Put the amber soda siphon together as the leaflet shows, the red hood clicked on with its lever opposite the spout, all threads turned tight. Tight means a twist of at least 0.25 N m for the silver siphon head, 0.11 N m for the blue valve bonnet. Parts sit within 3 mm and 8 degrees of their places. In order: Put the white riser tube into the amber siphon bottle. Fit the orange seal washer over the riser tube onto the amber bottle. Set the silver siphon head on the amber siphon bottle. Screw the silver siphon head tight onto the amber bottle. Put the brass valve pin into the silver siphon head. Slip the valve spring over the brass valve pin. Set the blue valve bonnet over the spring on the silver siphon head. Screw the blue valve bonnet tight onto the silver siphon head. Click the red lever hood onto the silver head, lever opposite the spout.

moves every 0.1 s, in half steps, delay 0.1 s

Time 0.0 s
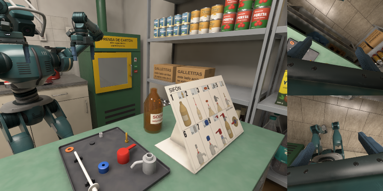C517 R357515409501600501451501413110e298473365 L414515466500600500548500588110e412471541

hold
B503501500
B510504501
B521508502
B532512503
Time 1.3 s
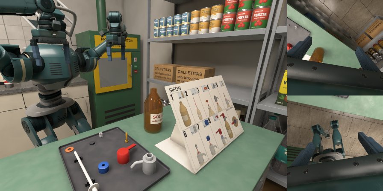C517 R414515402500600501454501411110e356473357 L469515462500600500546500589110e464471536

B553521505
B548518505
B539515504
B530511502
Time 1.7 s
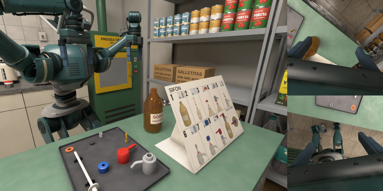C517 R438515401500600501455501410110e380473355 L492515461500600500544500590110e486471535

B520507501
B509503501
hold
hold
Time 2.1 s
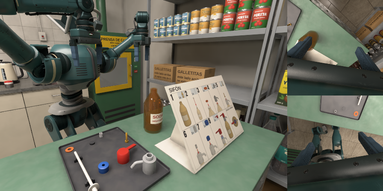C517 R443515400500600501456501410110e386473354 L498515460500600500544500590110e492471535

hold
hold
hold
hold
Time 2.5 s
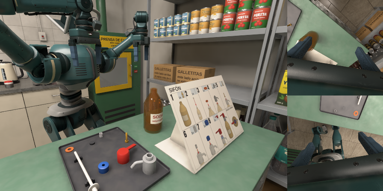C517 R443515400501600501456501410110e386473354 L497515460500600500544500590110e491471535

R506514480500502500500 L510508490487486507500
R514530460500504500460 L522518479474470513500
R522542440500508500460 L532524475468458521500
R527550425500510500460 L531524471463452528500
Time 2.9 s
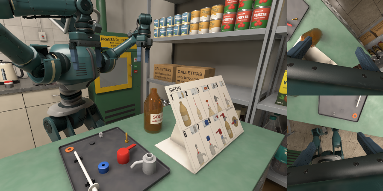C517 R446521393501600501453501412096e385478351 L501518457492598484525518595110e494477539

R528552417500510500460 L529522472462450534500
R529552414498512500460e491532484 L529520472463452536500e508544541
R531552414498512500460e493528487 L527518474465454540500e508544537
R530550416500512498466e497528486 L526514476468458543500e508546531
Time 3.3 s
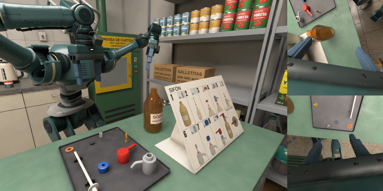C517 R452532374500600501445501416060e384486347 L507523451479585453482544588110e496487548

R531550412500514498500e500528488 L528514476469460549500e510550527
R531550412498514498500e506526491 L528514476470462551500
R531552414498514500500e513522493 L528514476470466555500
R532552416500514500500e517518494 L528510478473470557500
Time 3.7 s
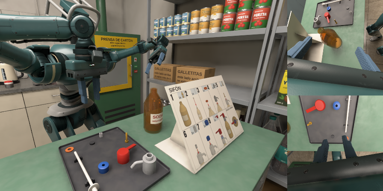C517 R458543355500600501437500422035e385492344 L513526445467561428441546566110e498498552

R530554416500514500500 L528512478473472559500
R530556418498512498500 L530512478476476560500
R531560420498512498500 L532514479476482564500
R529562423500512498500 L534514479476488562500
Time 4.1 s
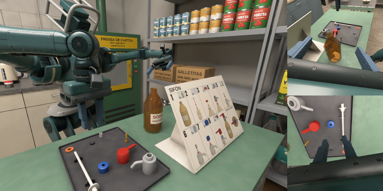C517 R464556337500600500430500429035e391496343 L520529441461529413414522546110e501510552

R528570429500512498500 L531514481480492553500
R526576438500512500500 L524510487485494538500
R519580453500510500500 L513506493492498520500
R514580469500508498500 L504502497
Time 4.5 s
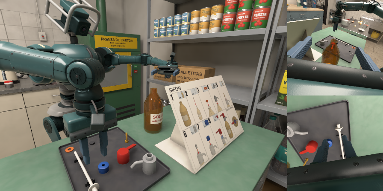C517 R469572323499600501424500435035e399504343 L525531438459507409409500541110e503519548

R509566486498506498500e519524502
R504546497e513514502 L498500500500500500500
R502522500e504506501
R500508500
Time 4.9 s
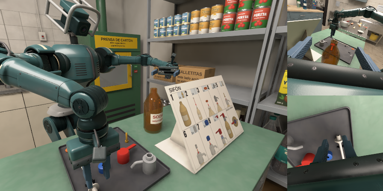C517 R470583321500600500422499438035e402508344 L525531438459507409409500541110e503519548

R500500502
hold
hold
hold
R489514498
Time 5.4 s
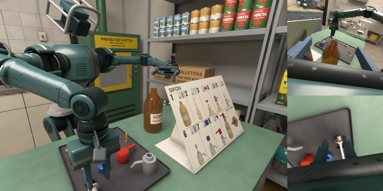C517 R470583321500600499422500437035e402508344 L525531438459507409409500541110e503519548

R481528496502500500500
R485536497
R496536501
R500534502
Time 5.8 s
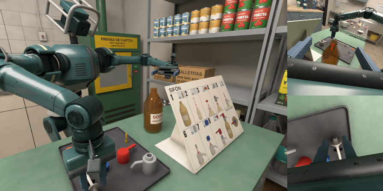C517 R467589320500600500422500437035e401511343 L525531438459507409409500541110e503519548

R500532500
R500518500
hold
hold
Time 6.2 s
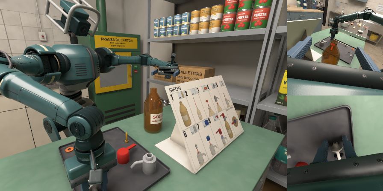C517 R467594321500600500422500437035e402513343 L525531438459507409409500541110e503519548

R500500500500500498465
hold
hold
hold
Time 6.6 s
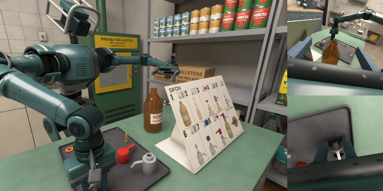C517 R467594321501600500422501437035e401513343 L525531438459507409409500541110e503519548

hold
hold
hold
hold
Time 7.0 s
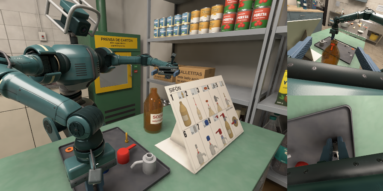C517 R467594321501600500422501437012e401513343 L525531438459507409409500541110e503519548

hold
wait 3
R500474500
R502444502498500498500
R509420513490500492500e473456497
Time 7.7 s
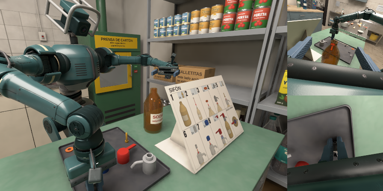C517 R467590320501600500422501437011e399510343 L525531438459507409409500541110e503519548

R515408525483500487500
R522404538480498484500
R526404548480498480500 L500500500
R529410553480500480500
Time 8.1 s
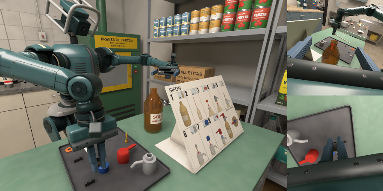C517 R471570327512598487423501437011e392500343 L525531438459507409409500541110e503519548

R532412557477500478500
R535414562475498477500e497456513
R536414564475498477500
R536414564475498477500
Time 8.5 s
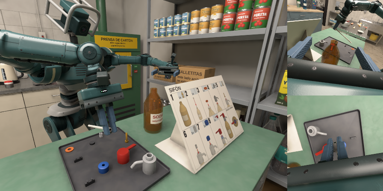C517 R479551340528591470423503436011e391492345 L525531438459507409409500541110e503519548

R536414564475498477500
R534416565473498477500
R536416566472498475500
R536418568472498475500e536448536
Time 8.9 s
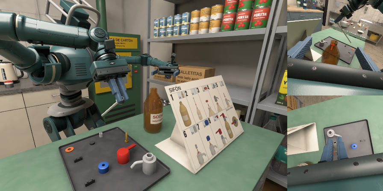C517 R486533354543577453424503434011e396483350 L525531438459507409409500541110e503519548

R534420568472498475500e539446543
R534420568472498475500
R535418570472498475500
R535418572473500477500
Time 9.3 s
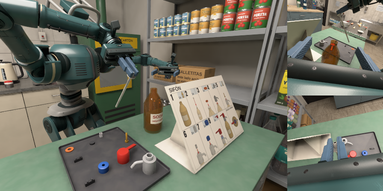C517 R494514369557556440426503433011e405471360 L525531438459507409409500541110e503519548

R535420572473500477500
R535422572475498477500
R536422576475498477500
R536424578475500479500
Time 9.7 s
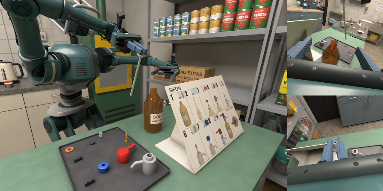C517 R502497384565532431426502432011e415463375 L525531438459507409409500541110e503519548

R536428578476500481500
R535436581478498482500
R533450579480498484500
R527480564485500487500
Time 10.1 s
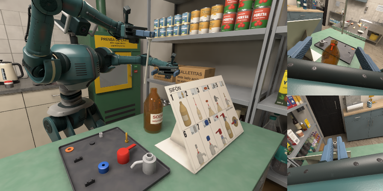C517 R509482402568510427427501432011e423459392 L525531438459507409409500541110e503519548

R520508547488500490500
R511532522493498493500
R503538505
R500526500
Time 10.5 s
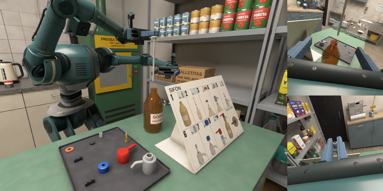C517 R513484410568500427427500432011e429460398 L525531438459507409409500541110e503519548

hold
hold
hold
R499508494500500498500 L515504485
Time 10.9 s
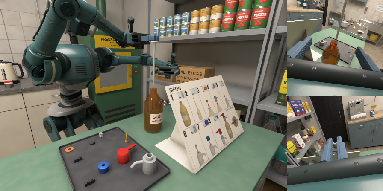C517 R513486410568500427427500432011e429461398 L525531438459507409409500541110e503519548

R500518492498500498500 L532506467502500500500
R502526491 L551500449505500497500e522488428
R502532498 L565494440505500497500e522486406
R498544500e514512509 L565498438505500497500
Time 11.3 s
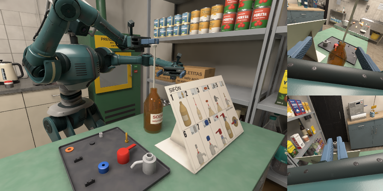C517 R513491409568499427427500432011e431463398 L536531428459510409409500541110e507518533

R498560500 L554512444506498499500
R500576500 L527532462506498499500
R498594502 L498554478505498497500
R498600500 L469572498507498496500
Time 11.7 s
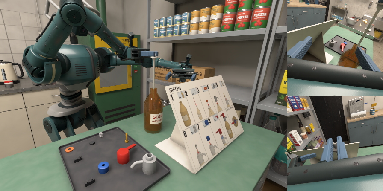C517 R513508409568499427427500432011e437469400 L542538419460515410409500541110e508520519

R498602500 L449580512507500496500
R498596502502502500500 L439582521509500496500
R500584502 L435582523509500496500e492514559
R500566500 L436578525507500496500e490514553
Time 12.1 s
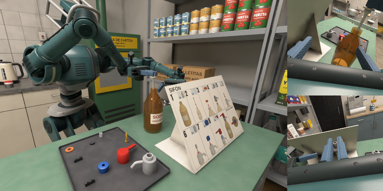C517 R513528409568498426426500432011e446480403 L529555423460522411409500541110e507525530

R498548500 L441572522505500497500e492518538
R498534500 L456558515504500497500
R500528500 L471542508504500499500
R500518498 L486522503
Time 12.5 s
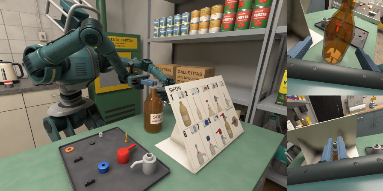C517 R513536409568498427427500432011e449485405 L519568426461525411408500540110e506528537

L496508501
hold
hold
R500502500500500502529
hold
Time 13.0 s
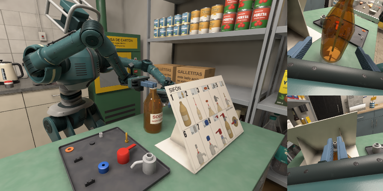C517 R513537409568498427427500432011e449486405 L519569427461526412408500540110e506529537

hold
hold
hold
hold
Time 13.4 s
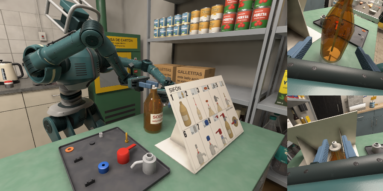C517 R513538409568499427427500432040e449486405 L519569427461526412408500540110e506529537

R498496502 L500500498
R488480513 L492504483
R476464521 L485508468
R465450517504500507500 L479512459
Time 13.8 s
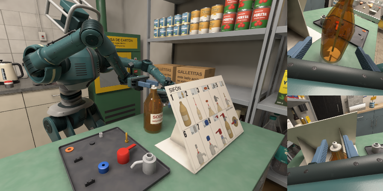C517 R511535411568499427427500432040e448483405 L518570424461526412409500540110e506530534

R455444507508500517500 L479514455
R445446479510498527500e436422456 L476514454
R434454448513498532500e417420431 L477514456
R429470431514498536500 L480512463
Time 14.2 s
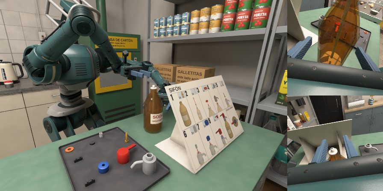C517 R501524409568514428428493431040e435468395 L513573415461526412409500541110e506533527

R429488423516498538500 L486508472500500498460
R427504421517496541500 L495504485500500498460
R424516426519494541500 L499502494500500500460
R420528429519492541500 L500500500500500500460
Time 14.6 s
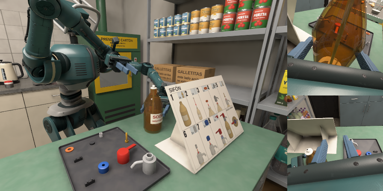C517 R484522394562542433434482427040e413464372 L510574410461526412409501541095e506534524

R419540433519490543500 L500500500500500500460
R419548441521490543500 L500500500500500500490
R418554447523488542500e397554433 L500500500500500500490
R419562453523486540500 L500500500500500500490
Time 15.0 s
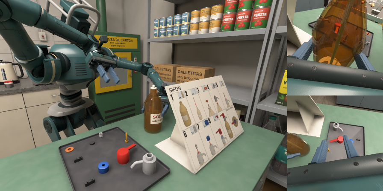C517 R467532380549569447447476419040e390473354 L510574410461526412409501541092e506534524

R418568460523486540500
R419574465524486538500e421594453
R423576471524484536500e429606462
R425580474523484534500e436600476
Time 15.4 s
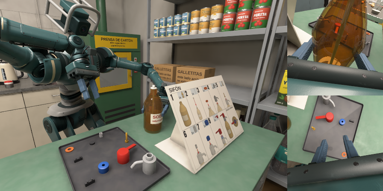C517 R449547372532589467464479409040e371493344 L510574410461526412409501541092e506534524

R429586480523484534500e442588487
R436588485522484530500e448572496
R441588490524486528500e455558501
R450590494521486524500e472548502
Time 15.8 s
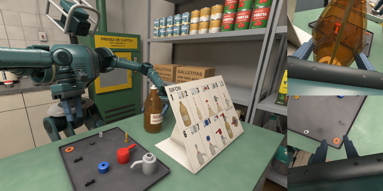C517 R434566369512598487480490403040e360510343 L510574410461526412409501541092e506534524

R465586497518488519500
R480570500513492512500
R492550502
R500526502500500502500
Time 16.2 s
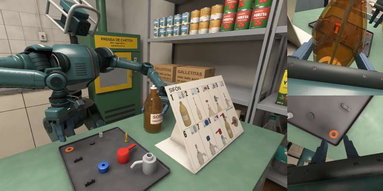C517 R427583368500600500488500401040e358514343 L510574410461526412409501541092e506534524

hold
R500500500
hold
hold
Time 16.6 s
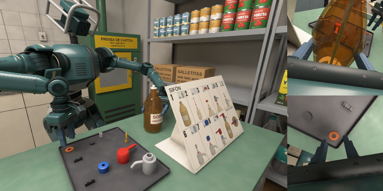C517 R427585368500600500487500401040e359514343 L510574410461526412409501541092e506534524

hold
R503514504
R503530505
R503538505500498500500
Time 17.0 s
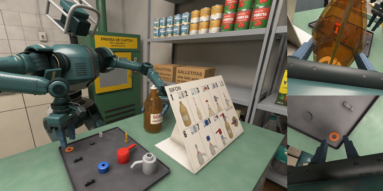C517 R428589369500600500488500401040e361514342 L510574410461526412409501541092e506534524

R503536505e513512495
R503530504
R502524502
R502514500
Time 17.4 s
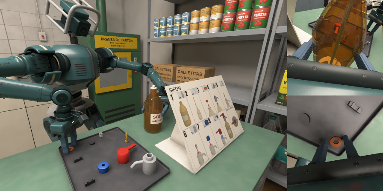C517 R428595369500600499488499401040e364516341 L510574410461526412409501541092e507534524

hold
hold
R498500500500500500460
hold
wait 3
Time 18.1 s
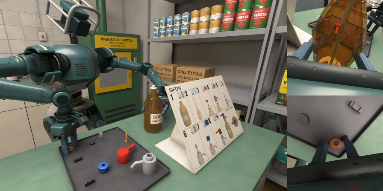C517 R428596369500600500488500401040e364516341 L510574410461526412409501541092e507534524

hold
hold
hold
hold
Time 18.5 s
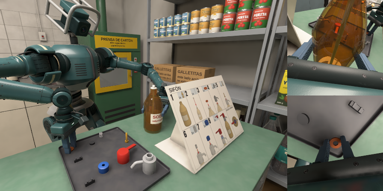C517 R428596369500600500488500401028e364516341 L510574410461526412409501541092e507534524

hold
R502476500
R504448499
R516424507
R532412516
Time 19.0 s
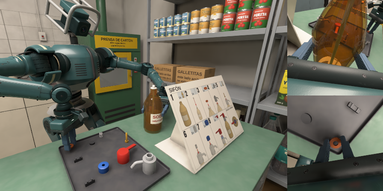C517 R429588370500600500488500401028e362515342 L510574410461526412409501541092e507534524

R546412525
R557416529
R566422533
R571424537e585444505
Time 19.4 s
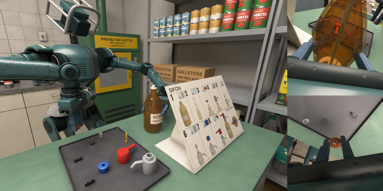C517 R439569375500600500488500401028e376507341 L510574410461526412409501541092e507534524

R573428538
R573430538
R575434538
R577434537
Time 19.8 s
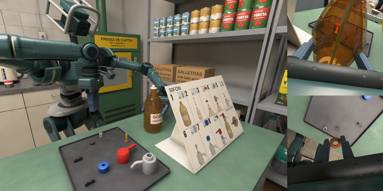C517 R456553383500600500488500401028e395496345 L510574410461526412409501541092e506534524

R577436539
R578436541
R578440541e571462547
R580442541e570464553
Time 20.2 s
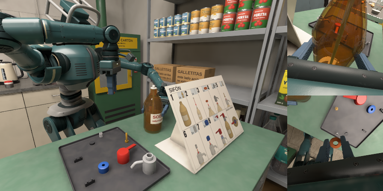C517 R472539391500600500488500401028e412488354 L510574410461526412409501541092e506534524

R582442540e571470559
R582444540e568476564
R584446542e568478574
R586450544
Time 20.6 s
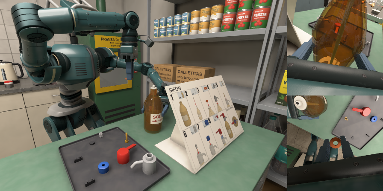C517 R490526400500600500488500401028e428482368 L510574410461526412409501541092e506534524

R586460544500500500500
R584474542
R568502533
R546528523
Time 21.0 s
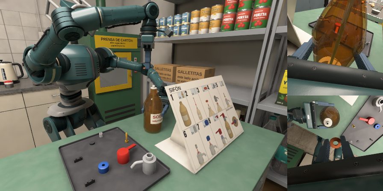C517 R508518409499600500488500401028e442482387 L510574410461526412409501541092e506534524

R522542510
R509542502
R502526498
R500510498502500500500
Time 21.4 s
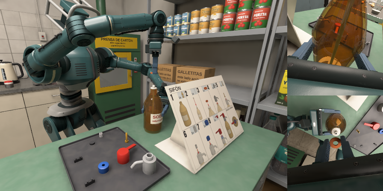C517 R513526411500600499488499401028e444486388 L510574410461526412409501541092e506534524

hold
hold
R500516500
R500532500
